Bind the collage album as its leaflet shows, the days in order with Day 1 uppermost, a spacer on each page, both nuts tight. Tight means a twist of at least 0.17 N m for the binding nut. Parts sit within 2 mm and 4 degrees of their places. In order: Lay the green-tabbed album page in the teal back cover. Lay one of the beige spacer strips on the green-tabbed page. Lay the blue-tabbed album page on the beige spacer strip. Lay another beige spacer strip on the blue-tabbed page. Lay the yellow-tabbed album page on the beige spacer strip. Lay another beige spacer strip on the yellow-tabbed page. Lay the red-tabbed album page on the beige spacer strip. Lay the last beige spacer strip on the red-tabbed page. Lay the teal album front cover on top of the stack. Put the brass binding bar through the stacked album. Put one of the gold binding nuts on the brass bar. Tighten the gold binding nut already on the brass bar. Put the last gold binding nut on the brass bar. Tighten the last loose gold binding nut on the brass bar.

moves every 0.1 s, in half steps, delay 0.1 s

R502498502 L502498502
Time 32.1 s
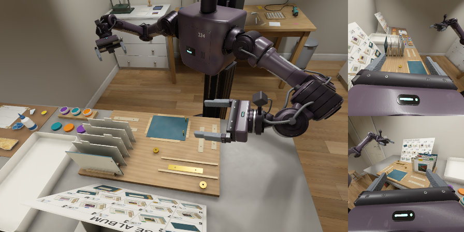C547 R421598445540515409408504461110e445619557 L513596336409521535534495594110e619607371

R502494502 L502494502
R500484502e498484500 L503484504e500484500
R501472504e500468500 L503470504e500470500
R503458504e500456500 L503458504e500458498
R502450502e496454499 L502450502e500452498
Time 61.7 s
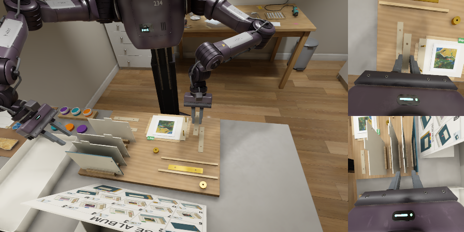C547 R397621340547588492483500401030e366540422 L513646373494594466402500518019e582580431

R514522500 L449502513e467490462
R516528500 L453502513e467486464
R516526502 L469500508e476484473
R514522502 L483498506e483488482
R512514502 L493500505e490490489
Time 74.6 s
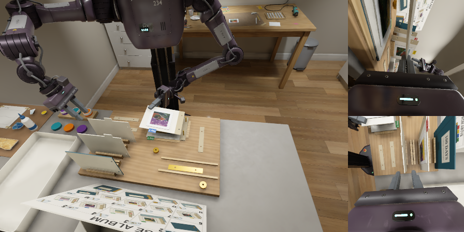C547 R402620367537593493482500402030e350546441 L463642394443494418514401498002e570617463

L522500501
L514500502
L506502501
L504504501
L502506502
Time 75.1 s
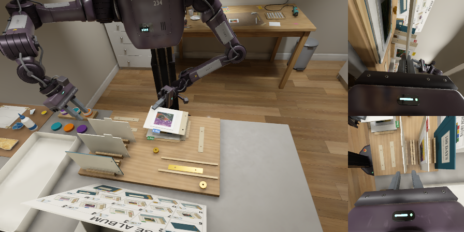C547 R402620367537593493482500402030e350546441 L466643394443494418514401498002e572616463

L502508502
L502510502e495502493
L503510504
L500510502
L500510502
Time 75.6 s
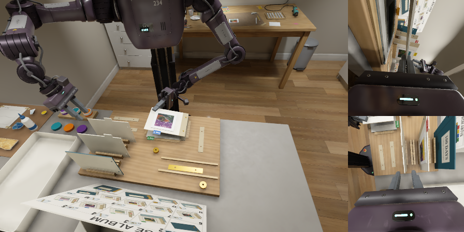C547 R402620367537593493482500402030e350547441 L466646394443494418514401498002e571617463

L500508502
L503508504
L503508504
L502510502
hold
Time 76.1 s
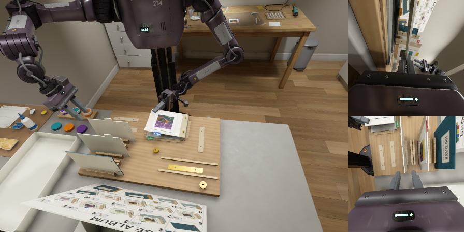C547 R402619367537593493482500402030e350547441 L466648394443494418513401498002e570618463

hold
hold
L502498502500500500540
hold
hold
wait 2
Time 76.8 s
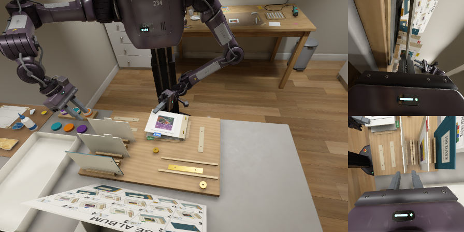C547 R402620367537593493482500402030e350547441 L466649394443494418514401497004e570618463

hold
L501500504
hold
hold
L497500505
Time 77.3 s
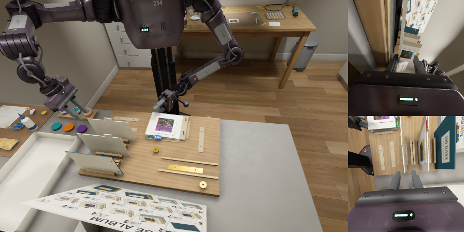C547 R402620367537593493482500402030e350547441 L466649394443494418514401498041e570618463

L493500507
L484500514
L476498519
L473488522
L477474523
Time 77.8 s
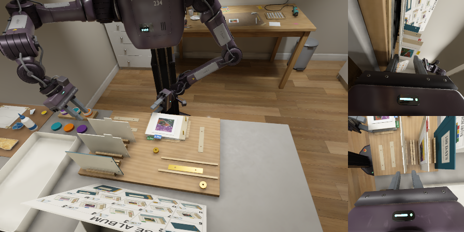C547 R402620367537593493482500402030e350547441 L462649397443494418514401497042e567620464

L495450521501500496500
L518434512502504488500
L541452488504512471500
L558484468508518454500e587410460
L566506452510524442500
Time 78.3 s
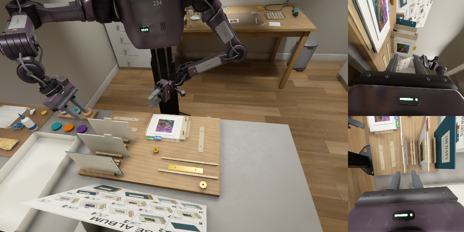C547 R402619367537593493482500402030e350546441 L465637398438506422497400494042e581607460

L572516448512526438500
L575518447511526436500
L577518447511524436500
L577518447511524436500
L581518446511526436500
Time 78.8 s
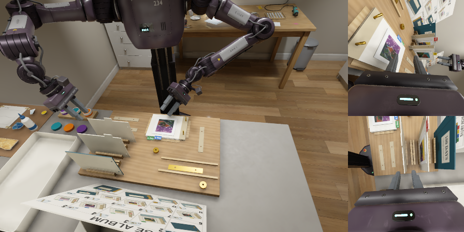C547 R403619367537593493482500402030e350547442 L485642383439551439440420492042e595582453

L585518446513524436500
L583518446513524436500
L583516446513524434500e462474418
L584514448513524436500
L576514453512522442500
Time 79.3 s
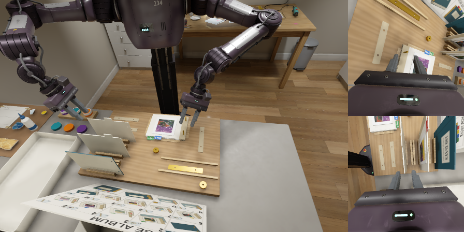C547 R403620367537593493482500402030e350547442 L508646367471586457405469504042e589573437

L563520461511518450500
L537528479508512469500
L515530494504506485500
L504524501
L500512502
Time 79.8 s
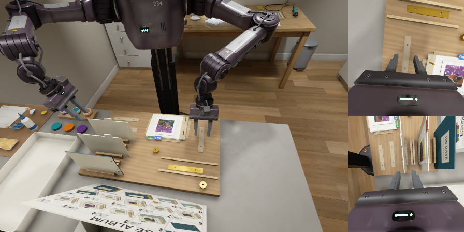C547 R402620367537593493482500402030e350547442 L520652360495594466401500515042e582573428

L500504502500500500500
hold
hold
hold
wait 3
L498508502500502500491
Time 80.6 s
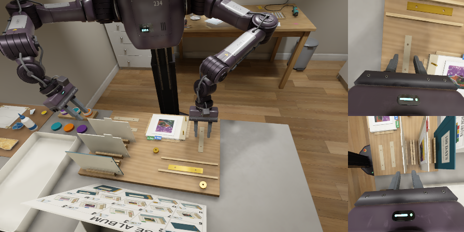C547 R402620367537593493482500402030e350547442 L520654360495594466401500515042e582573428

L496518503
L499522504
L501518504
L502512502
L500506502
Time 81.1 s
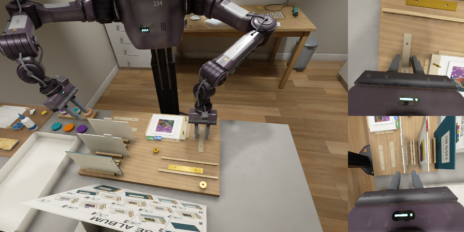C547 R402620367537593493482500402030e350547442 L519658360495594466401500515033e581575428

L500502502
hold
hold
L500502502500502500467
hold
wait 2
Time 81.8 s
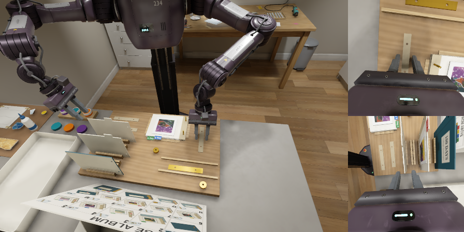C547 R402619367537593493482500402030e350547442 L519658360494594466401500516025e581575428

L501502504
hold
L501496504
L501484504
L500468512
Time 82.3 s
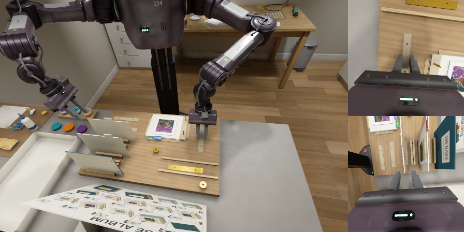C547 R402620367537593494482500402030e350547442 L519657360494594466401500516019e581574428

L496456531
L494454545
L493462549500502500500
L494474543
L498484529
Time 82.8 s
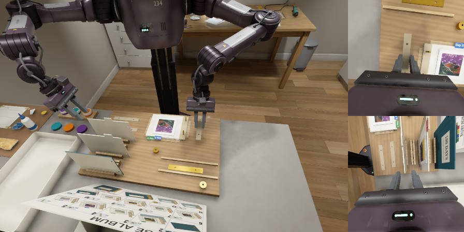C547 R402619367537593493482500402030e350547442 L517647371494594466401500517019e585571431

L498492514
L499496508
hold
hold
L502498502
hold
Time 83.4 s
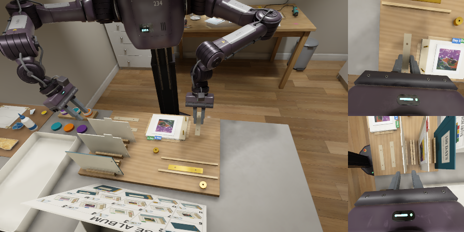C547 R402619367537593493482500402030e350547442 L517646373494594466401500517019e585571431

hold
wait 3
R502502502 L493500505
R504508501 L481500507
R508518501 L465500509
R512528500500498500500 L453502511500502500500
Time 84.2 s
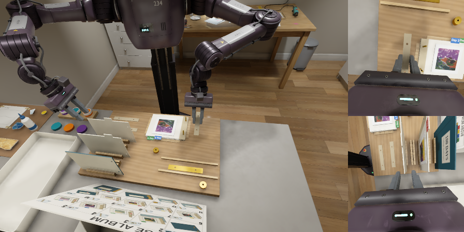C547 R403621367537593493482500402030e350547441 L514646373494594466401500517019e583572429

R514534500 L451502511e463498465
R514534500 L453502511e463490465
R510526503 L467500511e474490475
R506516503 L481500509e479490483
L493498505
